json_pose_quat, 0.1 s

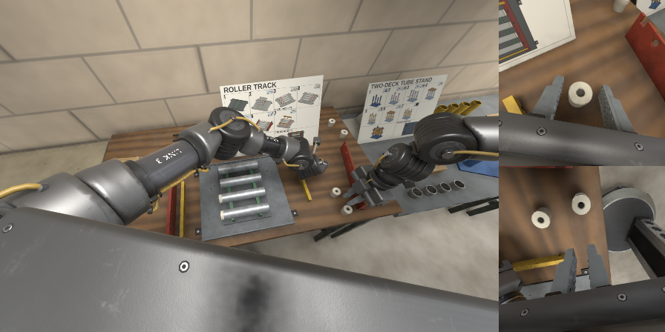R 396 -271 122, -6 16 -99, -93 -36 0, 16. L 605 -186 41, 70 -31 -64, -40 -92 0, 48. Base. Head 10 57. Camera 119 13 666, 53 10 -84, 18 -98 0
{"right": {"position": [0.396, -0.271, 0.122], "rotation": [0.048, -0.823, 0.562, 0.070], "gripper": 0.016}, "left": {"position": [0.605, -0.186, 0.041], "rotation": [0.088, 0.888, -0.186, 0.412], "gripper": 0.048}, "base": [0.000, 0.000, 0.000], "head": [0.181, 0.999]}

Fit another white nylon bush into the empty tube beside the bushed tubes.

{"left": {"position": [0.604, -0.186, 0.040], "rotation": [0.088, 0.887, -0.186, 0.413]}}
